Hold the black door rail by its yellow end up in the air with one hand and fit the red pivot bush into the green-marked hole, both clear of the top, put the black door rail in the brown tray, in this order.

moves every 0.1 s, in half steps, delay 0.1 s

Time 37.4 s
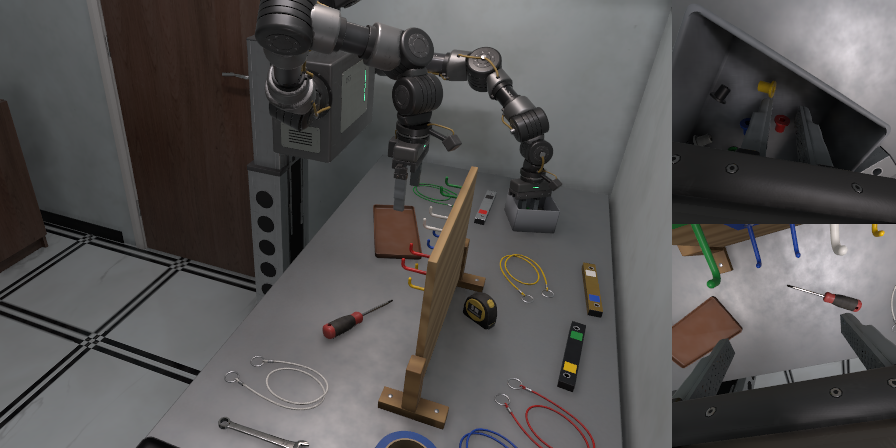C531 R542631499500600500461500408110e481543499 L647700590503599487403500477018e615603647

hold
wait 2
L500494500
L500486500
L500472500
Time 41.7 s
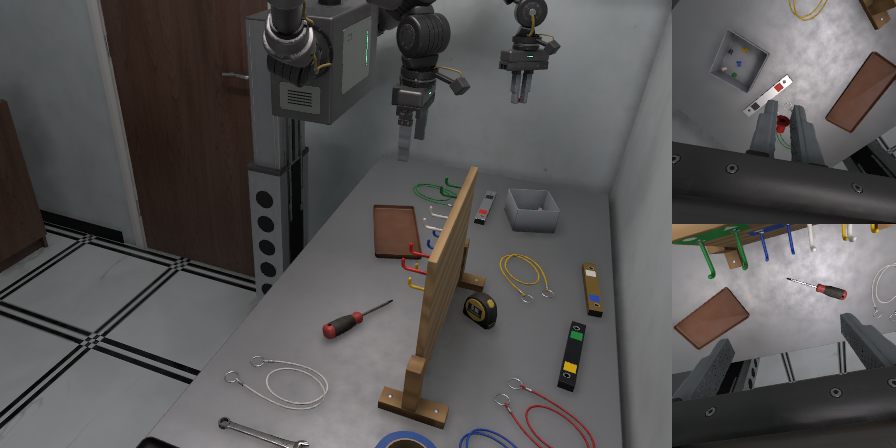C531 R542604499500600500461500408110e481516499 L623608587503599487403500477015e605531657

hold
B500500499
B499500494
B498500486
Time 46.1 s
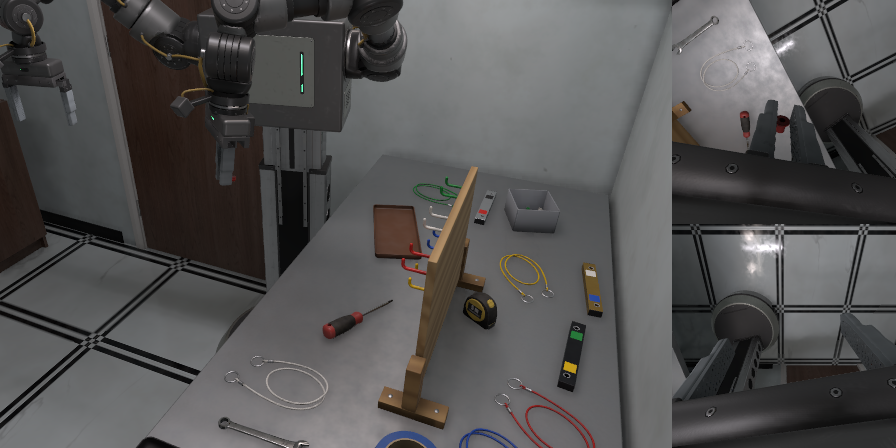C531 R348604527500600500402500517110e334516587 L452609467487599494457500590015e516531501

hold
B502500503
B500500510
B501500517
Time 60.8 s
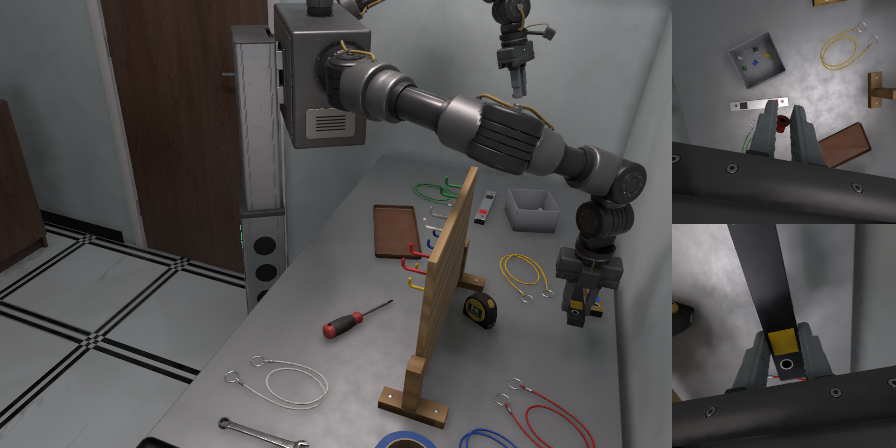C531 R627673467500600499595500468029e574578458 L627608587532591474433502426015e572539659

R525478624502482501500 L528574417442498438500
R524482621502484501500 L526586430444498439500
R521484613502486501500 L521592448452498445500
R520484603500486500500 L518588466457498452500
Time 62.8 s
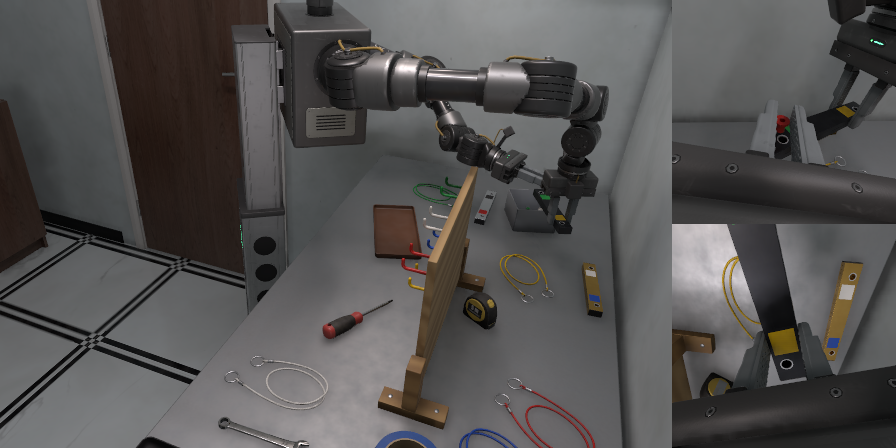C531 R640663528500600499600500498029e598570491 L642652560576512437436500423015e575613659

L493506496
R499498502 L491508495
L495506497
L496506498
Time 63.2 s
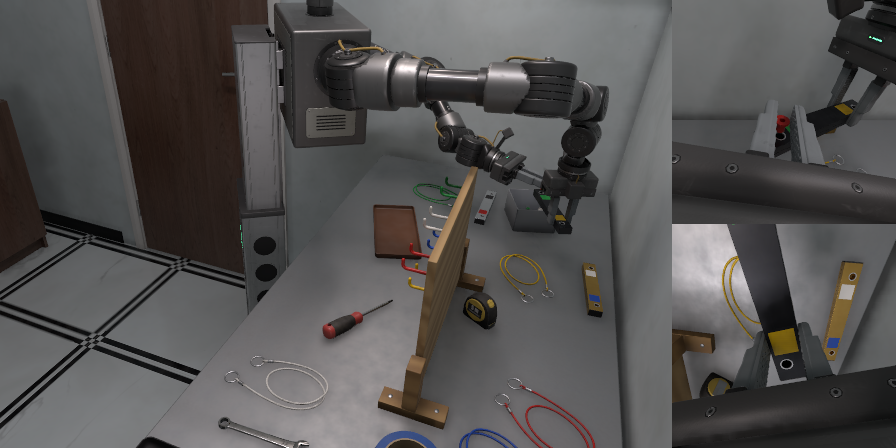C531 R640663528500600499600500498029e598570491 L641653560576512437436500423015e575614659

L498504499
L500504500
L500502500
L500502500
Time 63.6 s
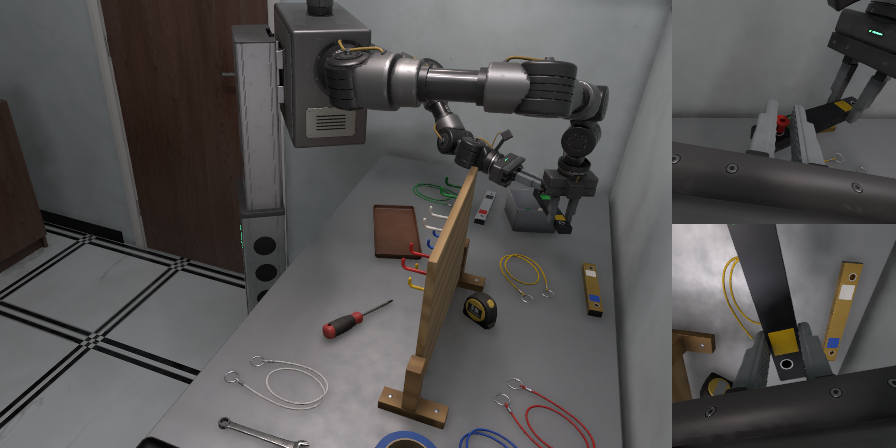C531 R640663528500600499600500498029e598570491 L641654559576512437436500423015e574615659

hold
L500502500
L500502500
L500504500
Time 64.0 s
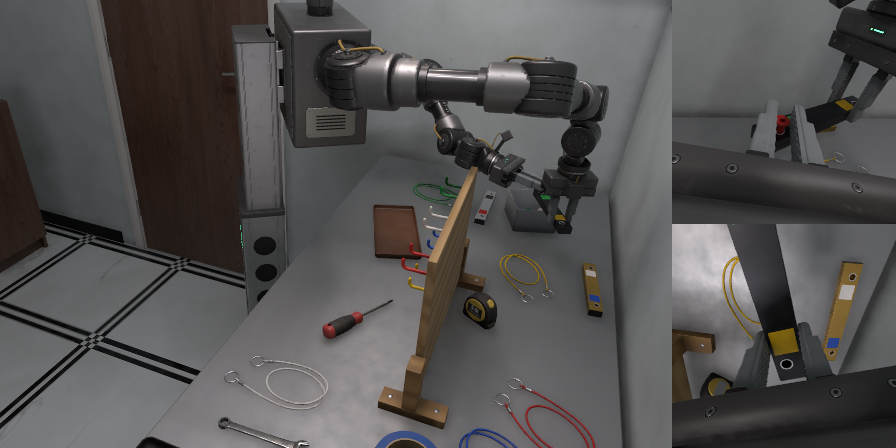C531 R640663528500600499600500498029e598570491 L641654559576512437436500423015e574615658

hold
hold
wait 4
L499502502
L498502504
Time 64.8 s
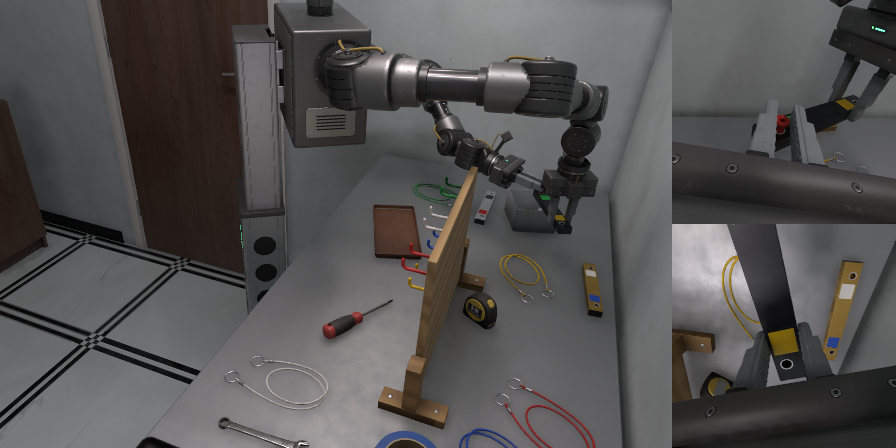C531 R640663528500600499600500497029e598570491 L641655559576512437436500423015e574616658

hold
L496498498
hold
L497500496
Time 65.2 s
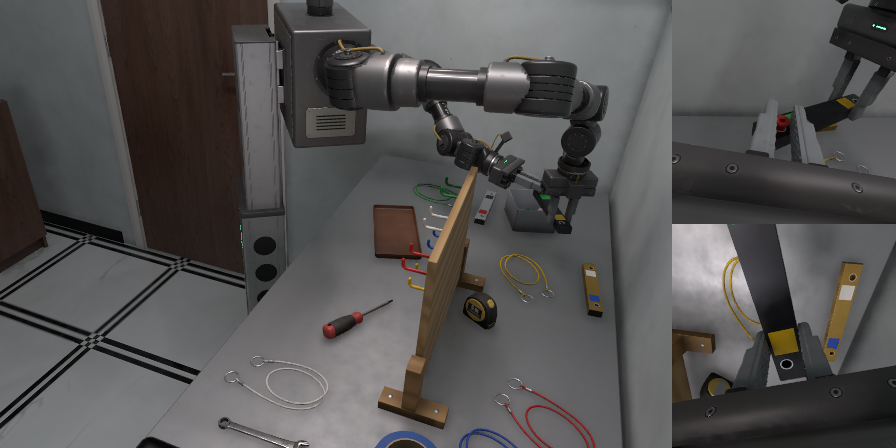C531 R640663528500600499600500498029e598570491 L641655560576512437436500423015e574616658

L499500497
L501500498
L503500499
hold
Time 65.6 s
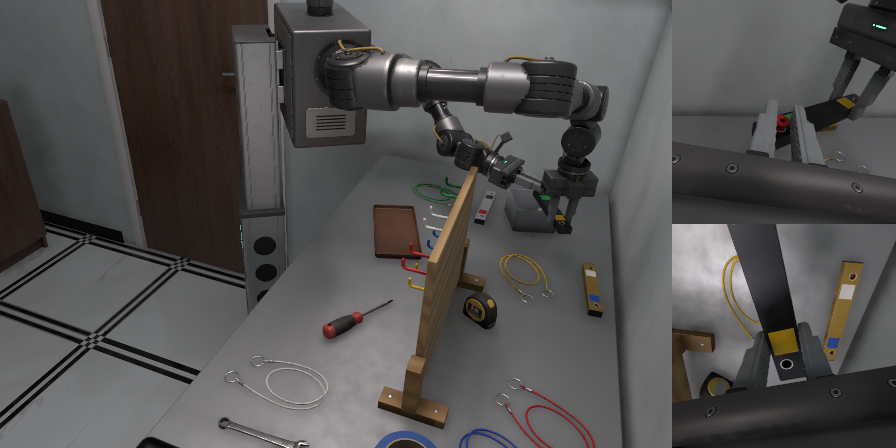C531 R640663528500600499600500498029e598570491 L641655559576512437436500423015e574616658

L502498501
L499498502
hold
L497500501
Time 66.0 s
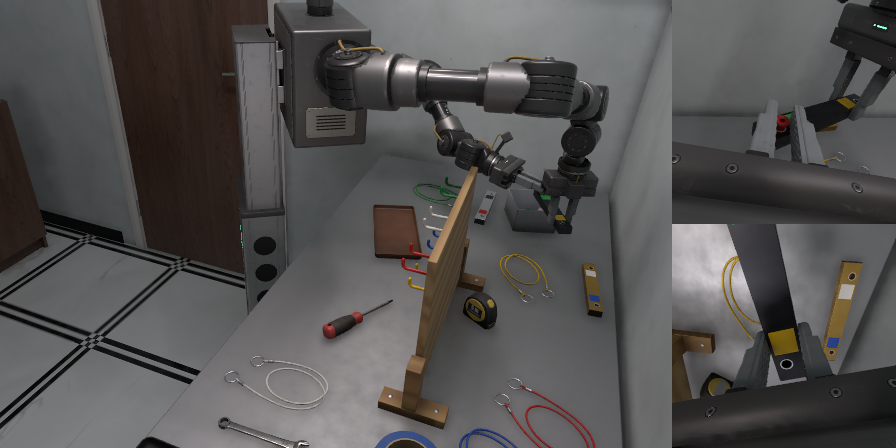C531 R640663528500600499600500497029e598570491 L641655559576513437436500423015e574616658

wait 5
L500500500
L500502500
L498504499
L498506499
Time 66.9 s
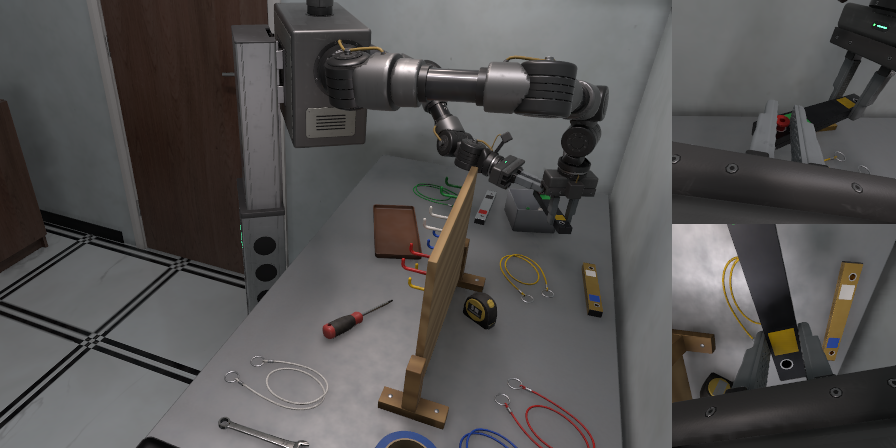C531 R640663528500600499600500498029e598570491 L641656560576512437436500423015e574616658

hold
L500504500
hold
hold
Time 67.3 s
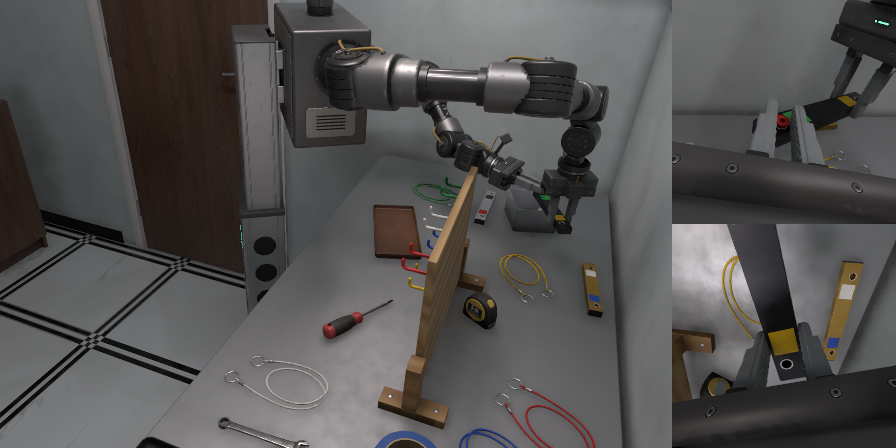C531 R640663528500600499600500498029e598570491 L641656559576512437436500423015e573617658

hold
hold
hold
L500500500500500500511
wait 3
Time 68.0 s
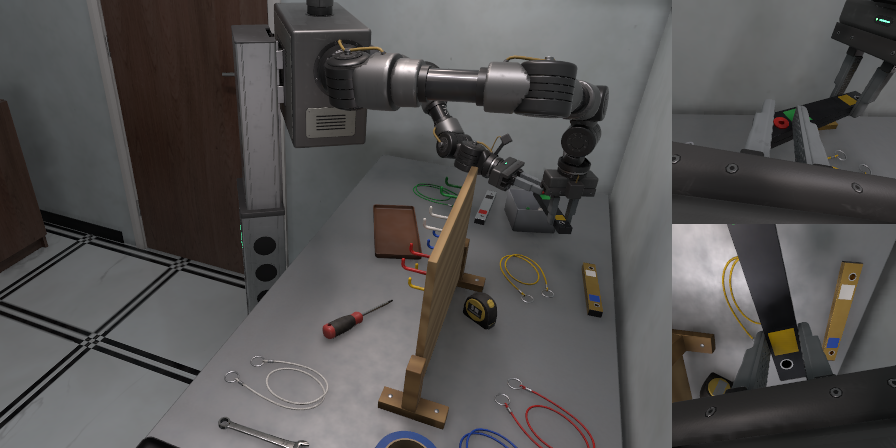C531 R640663528500600499600500498029e598570491 L641657559576512437436500423026e573617658

L499496502
L497494501
L495490504
L489486508
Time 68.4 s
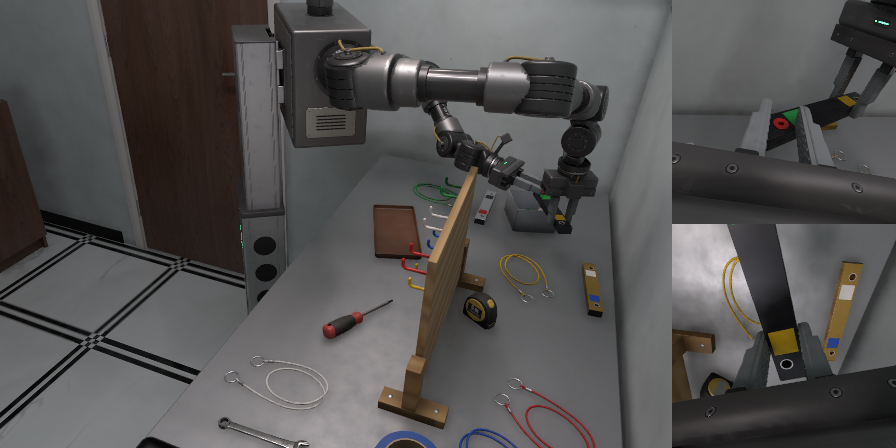C531 R640663528500600500600500498029e598570491 L641656559576512437436500423026e573617658

L485480512
L481480515
L482482517
L485486512
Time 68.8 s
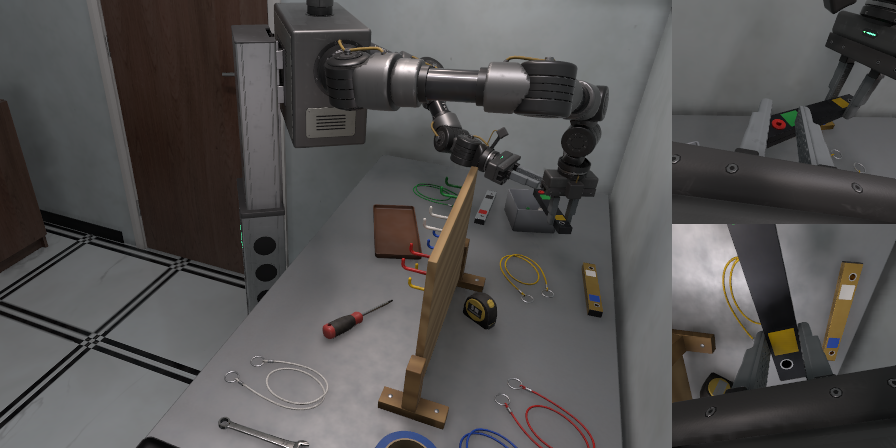C531 R640663528500600499600500498029e598570491 L637652562576513437436500423026e574614663

L491492509
L496496503
hold
hold
hold
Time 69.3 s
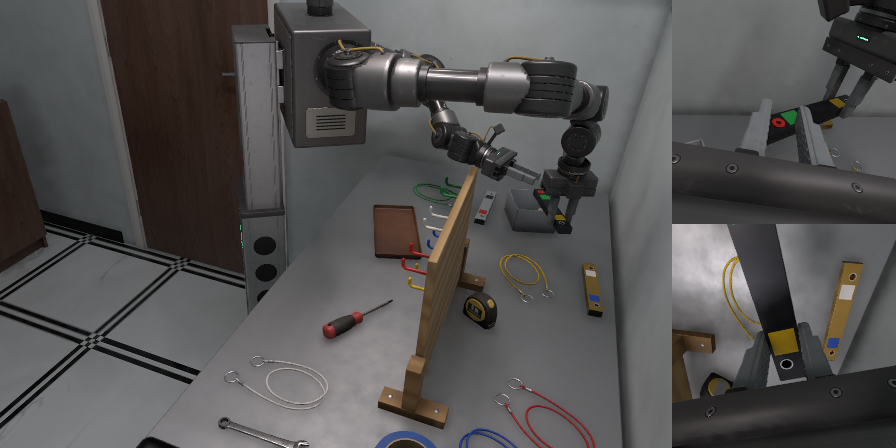C531 R640663528500600499600500498029e598570491 L636651563576513437436500423026e575613664

R488500505 L492498507
R474504511 L481494515
R450510521 L468490526e502486530
R429512531 L457488534
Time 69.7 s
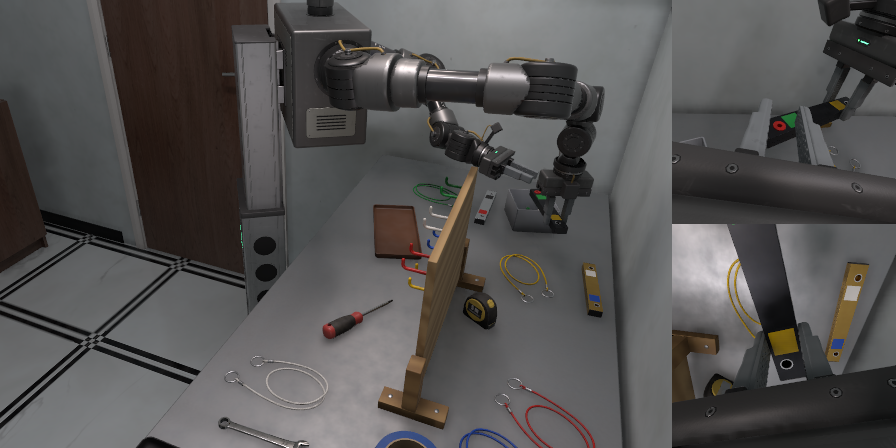C531 R637664529500600499600500497029e598571490 L634651565576513437436499423026e574613666

R407516539 L452486540
R394516546502500501500e497508494 L452486540
R388518549 L463488532
R388516549 L475492521
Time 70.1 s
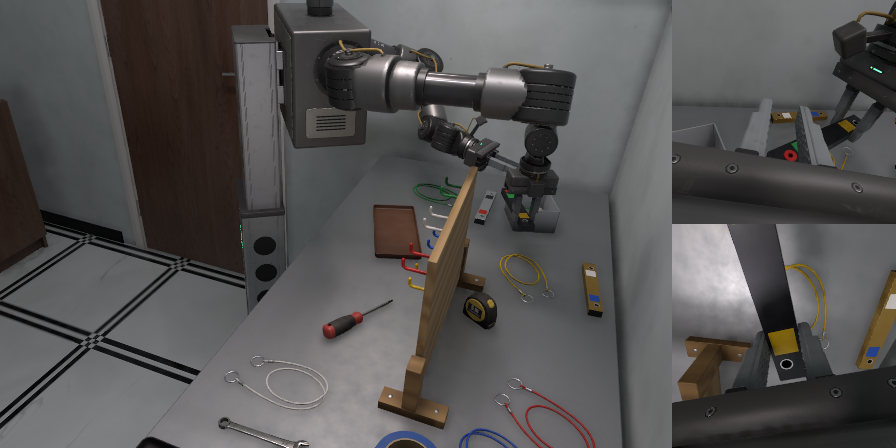C531 R616667539501600499600499497029e597573487 L624648573576513437436499423026e574611676

R389516547 L490496510
R387516547 L496500503
R387518547
R386518548502502501500e527520569
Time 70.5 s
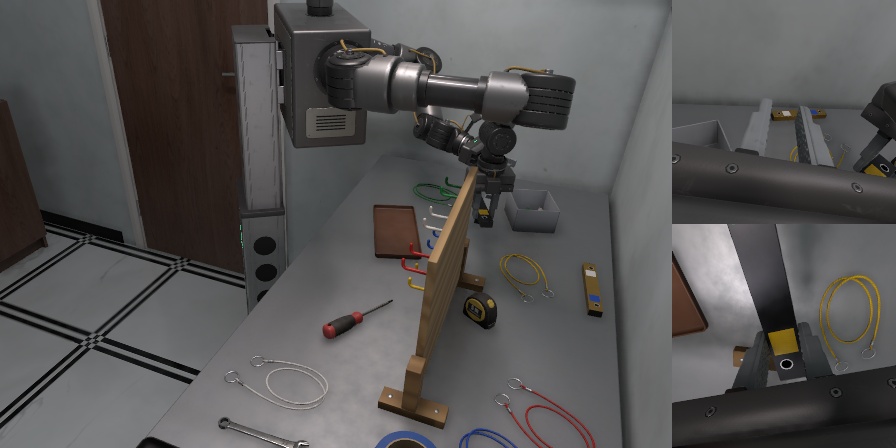C531 R597670547501600500600499497029e598576491 L623647575576513437436500423026e574611677

R387518551e531510591
R390520550e529506613
R391526548e526524627
R392532545501502503500e514542636
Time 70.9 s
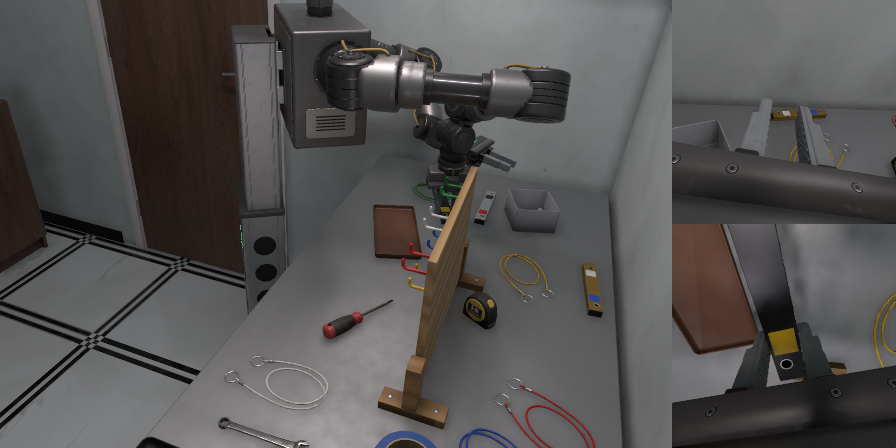C531 R572675558501600500600499496029e605580515 L623647575576513437436500423026e574611677

R403544542e503564631
R417556533e491580611
R439564526
R459566517
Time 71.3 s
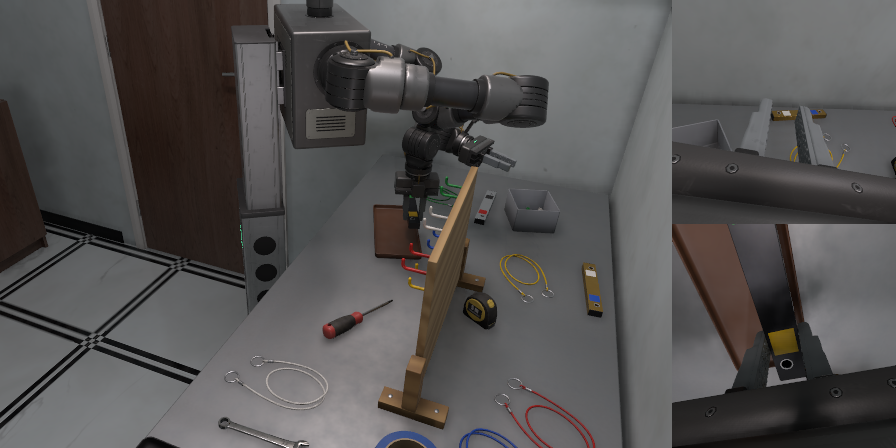C531 R557684564500600500600500496029e606590534 L623647575576512437436499423026e574611677

R480564508500502500500
R492554502
R500540500
R500528500
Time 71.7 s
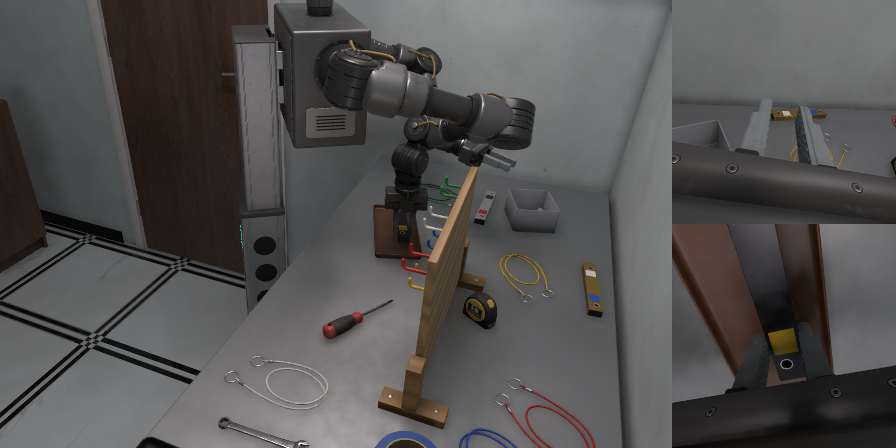C531 R553696566500600500600500495029e603605538 L623647575576513437436500423026e574611677

R500516500
R500510500
hold
hold
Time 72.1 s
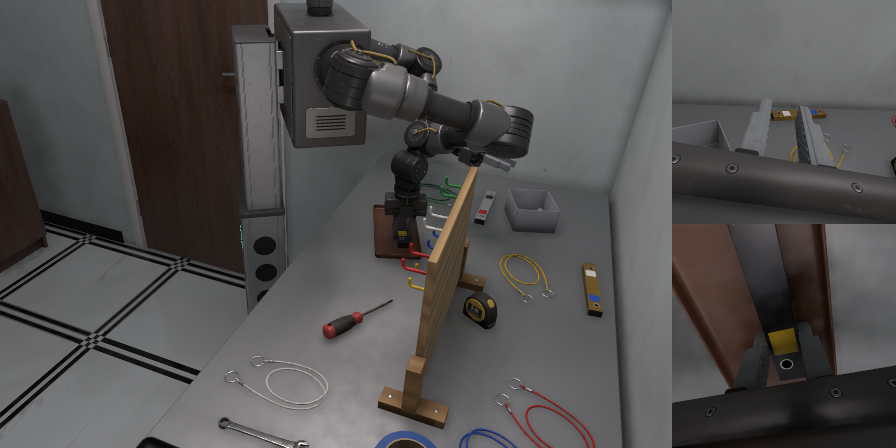C531 R553700566500600500600500495029e601609536 L623647575576513437436500423026e574611677

hold
R499500502500500500519
hold
hold
hold
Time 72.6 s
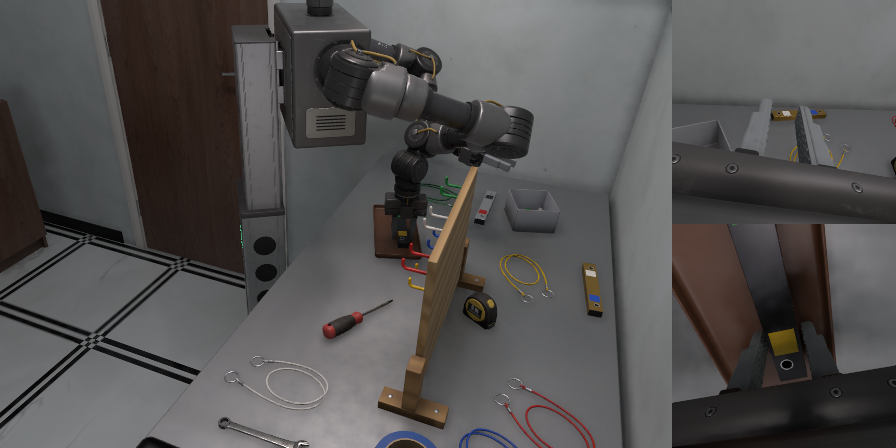C531 R553700566500600500600500495044e601609536 L623647575576513437436500423026e574611677

R500498500
R498492499
R500480500
R500462500
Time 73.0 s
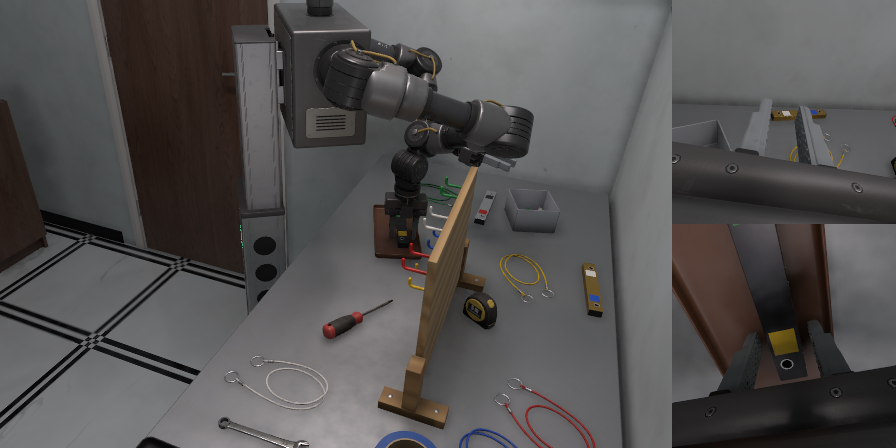C531 R553699566500600500600500495048e602608536 L623647575576513437436500423026e574611677

R502442501e513442527
R500424500e514408546
R496418500500498500500e512380563
R487434502501496503500e497342600
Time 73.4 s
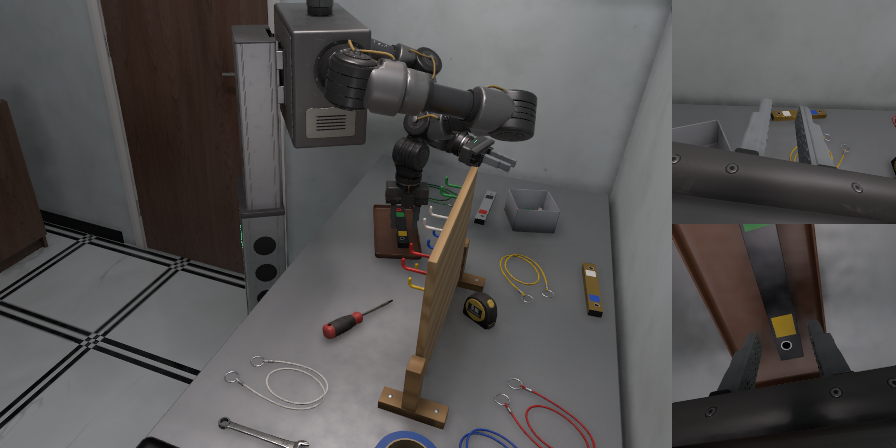C531 R553689566500600501600500495048e604598541 L623647575576513437436500423026e574611677

R496456500499498502500e465320631
R507474499498502499500e455350614
R511484501e466410564
R504494500e486464522
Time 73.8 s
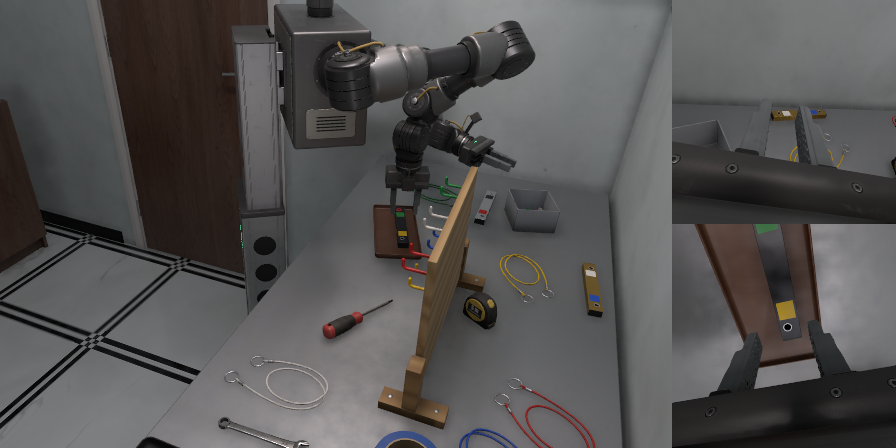C531 R552679566501600500600499496048e599567563 L623647575576512437436499423026e574611677

hold
hold
hold
hold
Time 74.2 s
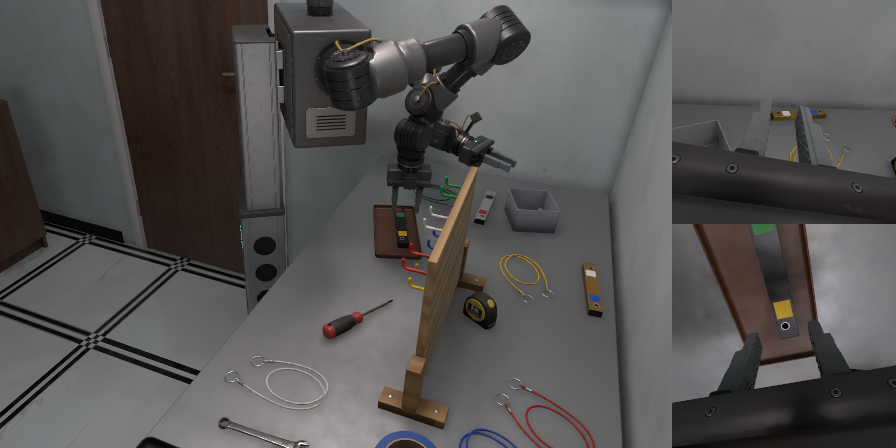C531 R553678566500600500600500495048e597562566 L623647574576513437436500423026e574611677

hold
hold
hold
hold
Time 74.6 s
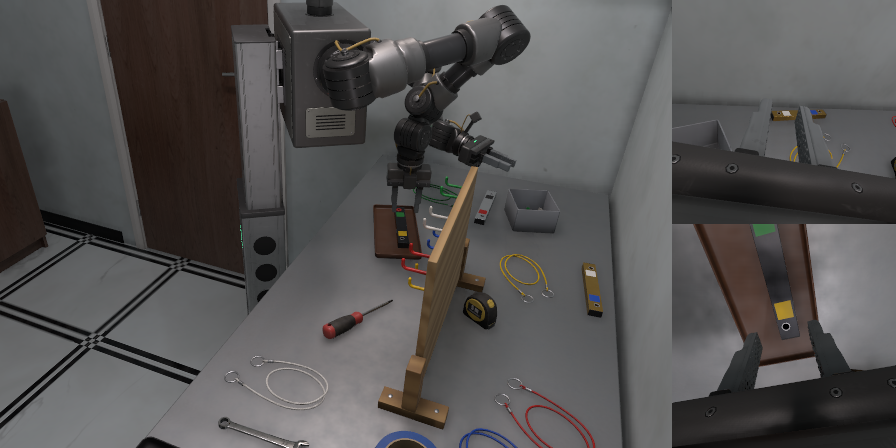C531 R553678566500600500600500495048e597562566 L623647575576512437436500423026e573611677

R500500500
hold
hold
hold
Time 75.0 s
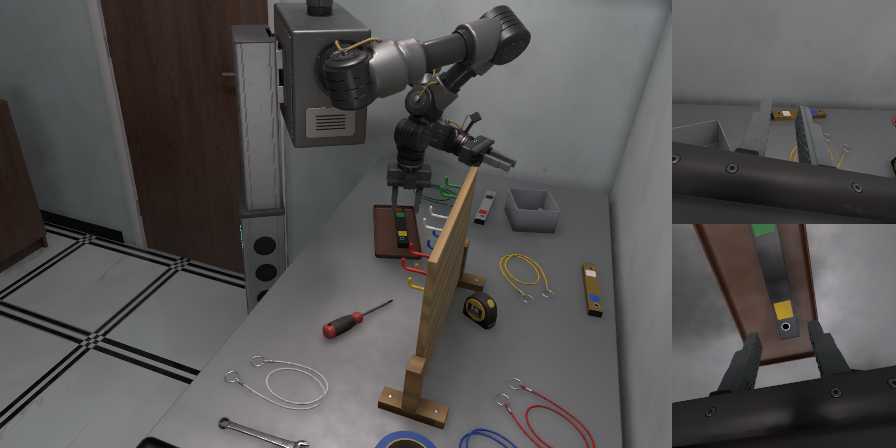C531 R553678566500600500600500495048e597562566 L623647575576512437436500423026e573611677

hold
hold
R500500500
hold
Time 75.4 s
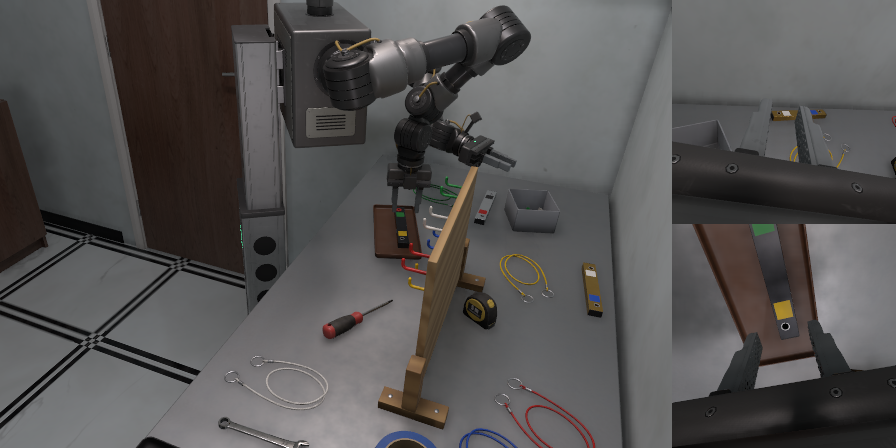C531 R553678566500600500600500495048e597562566 L623647575576513437436500423026e573611677

hold
hold
hold
hold
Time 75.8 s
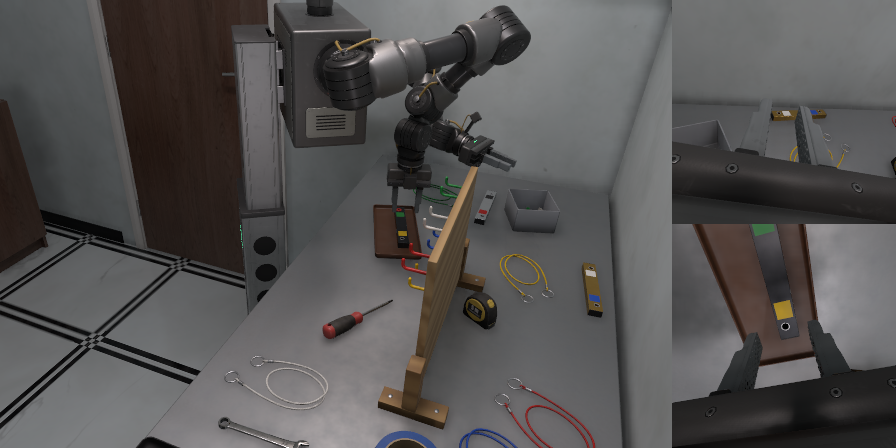C531 R553678566500600500600500495048e597562566 L623647575576513437436500423026e573611677

done
